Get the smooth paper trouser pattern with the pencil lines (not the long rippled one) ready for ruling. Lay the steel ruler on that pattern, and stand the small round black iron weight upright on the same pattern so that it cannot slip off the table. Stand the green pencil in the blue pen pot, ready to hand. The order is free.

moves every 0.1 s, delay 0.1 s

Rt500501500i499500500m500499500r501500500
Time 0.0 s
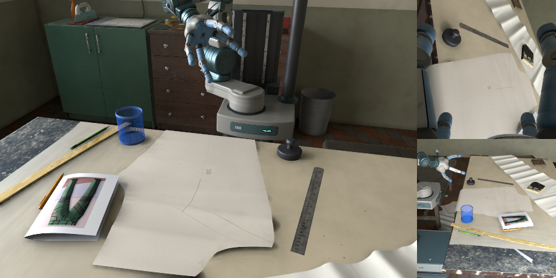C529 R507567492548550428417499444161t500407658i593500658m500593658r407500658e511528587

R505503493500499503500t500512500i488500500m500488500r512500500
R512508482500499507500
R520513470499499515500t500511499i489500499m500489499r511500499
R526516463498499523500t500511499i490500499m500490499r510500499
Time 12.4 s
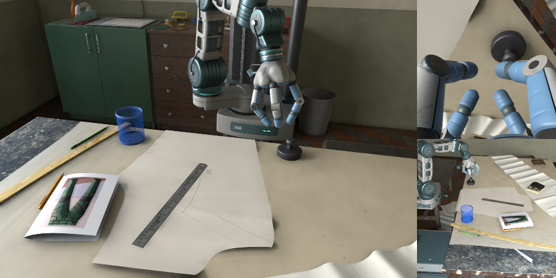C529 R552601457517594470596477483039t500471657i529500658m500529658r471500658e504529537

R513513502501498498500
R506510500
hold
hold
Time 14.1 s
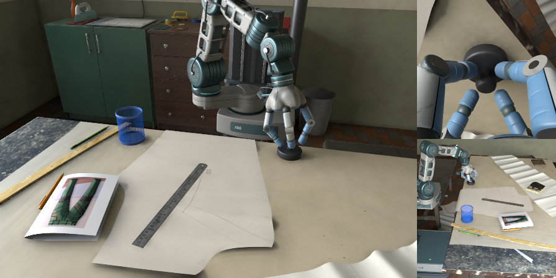C529 R560618457520594472596476486039t500471657i529500658m500529658r471500658e509531531

Rt500504500i495500500m500494500r506500500
Rt500504501i495500500m500494500r506500500
Rt500504501i495500500m500494500r506500500
Rt500501500i498500499m500497499r503500499
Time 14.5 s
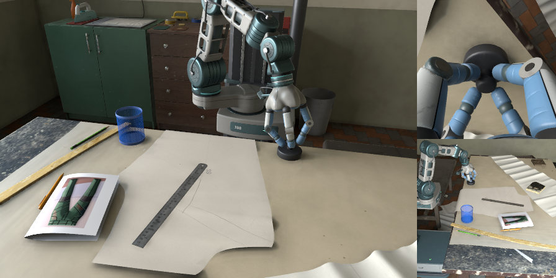C529 R560618457520594472596475486029t500475658i524500658m500523658r477500658e509531531

Rt500505497i490500495m500490495r510500495
Rt500511494i482500491m500482490r518500490
Rt500514493i478500489m500478488r522500488
Ri479500489
hold
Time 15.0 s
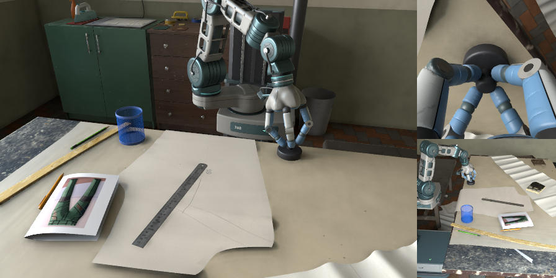C529 R560618457520594472596476486024t500477657i522500657m500521658r479500658e509531531

Rt500512494
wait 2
R499491500500501500500
R497482500500502500500
R490472499500504499500
R479468499500505499500
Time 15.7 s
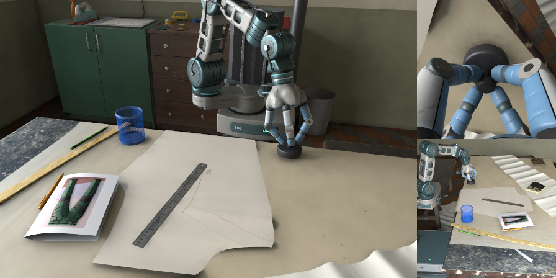C529 R559614457519594472596476484024t500477657i522500657m500520657r479500657e507530533

R466475498500507500500
R456486497500508500500
R452495497500509500500
R452497497499510501500
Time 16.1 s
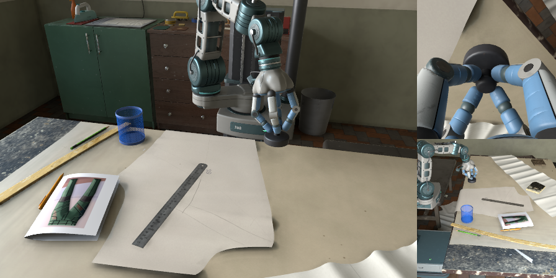C529 R546606456517594471594475475024t500477657i522500657m500520657r479500657e503529538

R453500498500510501500
R455503498500509501500
R461510497500507501500
R470516498500506501500
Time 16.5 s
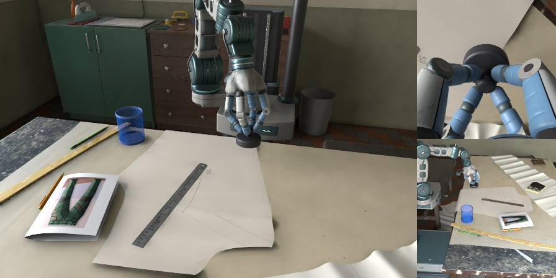C529 R524607454512594468589476461024t500477657i522500657m500520657r479500657e499529543

R482520499500505500500
R491519500
R497515501500502500500
R499510501
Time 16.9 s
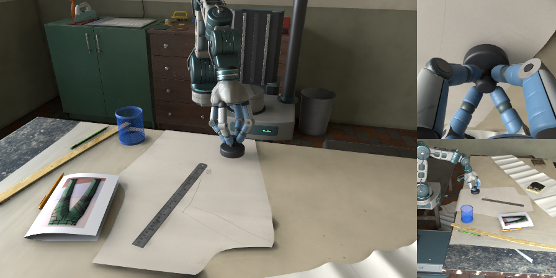C529 R517616454510594468587476456024t500477657i522500657m500520657r479500657e499529541

R500504501
hold
hold
hold
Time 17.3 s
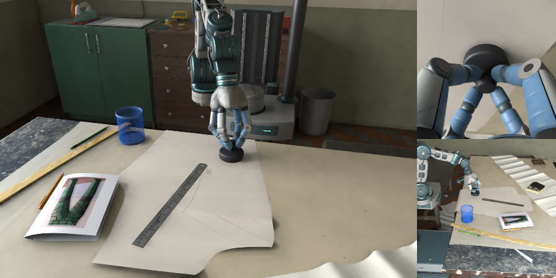C529 R517618454510594468586476455024t500477657i522500657m500520657r479500657e499529541

hold
R500500500
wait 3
R500502500t500507497i487499494m500487494r513499494
R500501501t500501499i498500499m500498499r502500499
Rt500498500i502500500m500502500r498500500
R499499502t500497500i503500500m500503500r497500500
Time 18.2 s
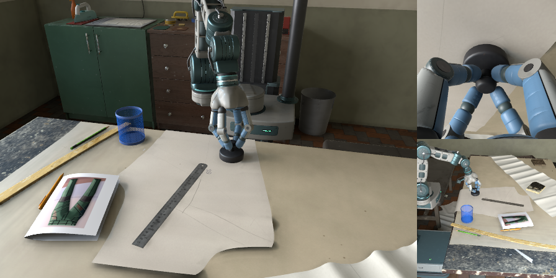C529 R517618454510594468586476455026t500476657i523500657m500522658r478500658e499529541

R495489504
R491477506499500500500t500499500i502500500
R486465509498501501500t500501500m500499499
R482459511498502501500t500501500i501500500m500502499r498500500
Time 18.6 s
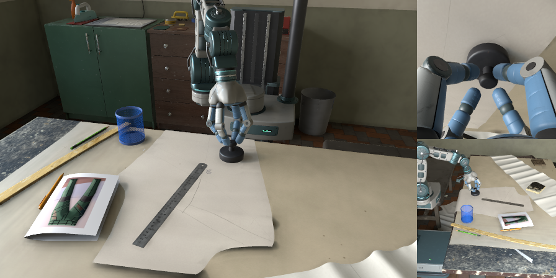C529 R514612456509594467586476455032t500474657i526500657m500525658r475500658e498529547

R476457514498504501500t500499501i501500500
R470460516498506501500t500503501i497500500m500498500r502500500
R463467518498507501500t500502499i494500498m500493498r507500497
R457475518497509501500t500503500i497500500m500497500r503500500
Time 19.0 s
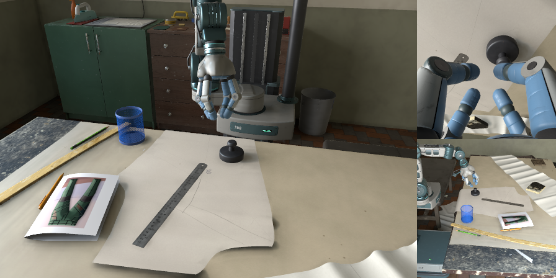C529 R505596461506593464584475452032t500475657i526500657m500526657r474500658e497528556

R452485518497510502500t500504498i493500497m500494497r507500497
R450492519497511503500t500499501i501500501m500502501r499500501
R450497518498511503500t500504498i493500497m500493497r507500497
R450499518499512503500t500498501i503500501m500503501r497500501
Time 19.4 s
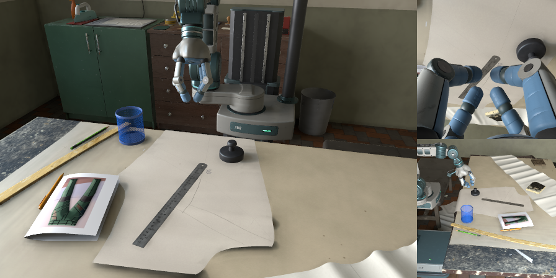C529 R483589469497591459576475440024t500478657i521500656m500521656r480500656e499528567

R449500518500513502500t500503499i495500498m500496499r505500498
R449500518500513502500t500498501i504500502m500504502r496500502
R449500518500512501500t500499501e495499500
R449500518500512500500
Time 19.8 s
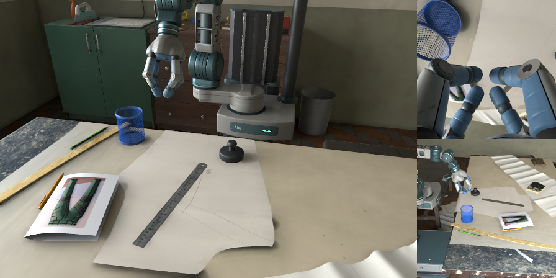C529 R461589477488591460565476428022t500479656i520500656m500520656r481500656e499528568

R449500520499512499500
R449501517499511498500
R449502517499510498500
R449505518499510498500
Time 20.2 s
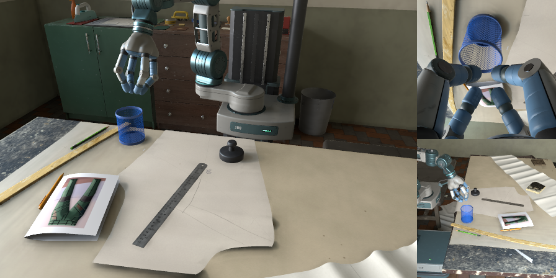C529 R439589484484591461551474418026t500478657i522500657m500522657r478500657e494529565

R452514517498510498500
R456524516498509498500
R465532513499507498500
R474536509499506499500
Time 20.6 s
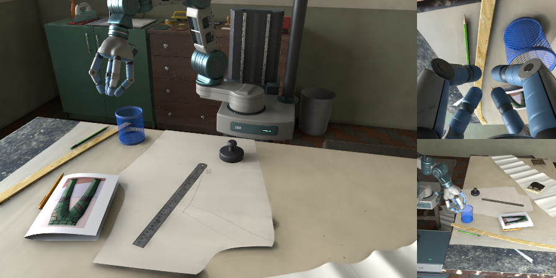C529 R422594491482591462540471413026t500478657i522500657m500522657r478500657e487530563

R483536505499504500500
R489533504500503500500
R493527503
R496521501
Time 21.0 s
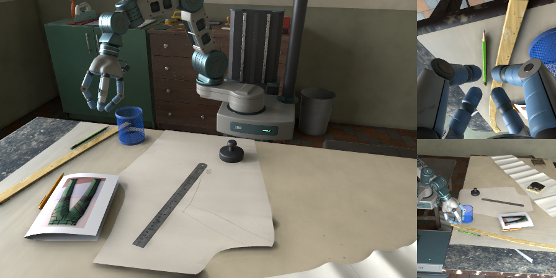C529 R413611494482591462534470411026t500478657i522500657m500522657r478500657e479533560

R499512501
hold
hold
R500500500
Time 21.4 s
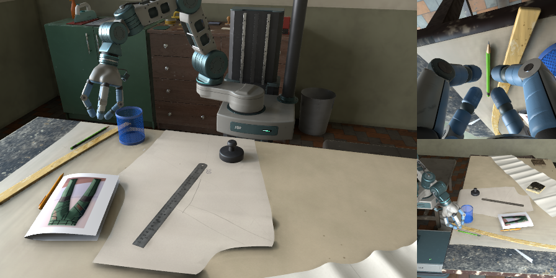C529 R412615494481591462534470411026t500478657i522500657m500522657r478500657e479534560

hold
R500504498
R499511494500498501500e495506498
R499516492
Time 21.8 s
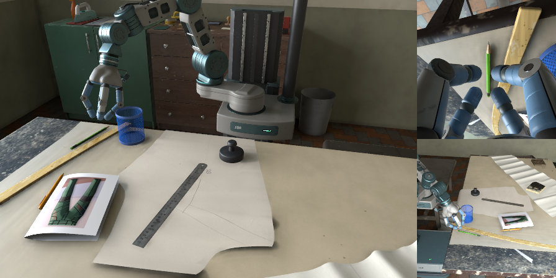C529 R412617493481591462535470411026t500478657i522500657m500522657r478500657e478535559

R499517495499498500500
R500515497
R500513500500500500500
R500507501
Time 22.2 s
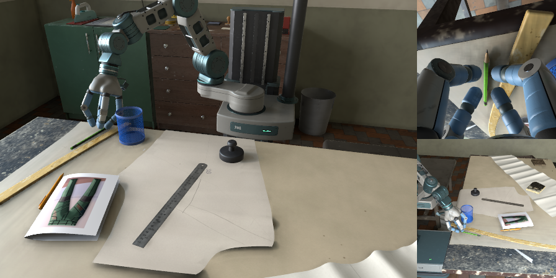C529 R411624492482591461537470412026t500478657i522500657m500522657r478500657e475537558

hold
hold
Rt500505500i496500500m500496500r505500500
hold
Rt500505500i495500500r505500500
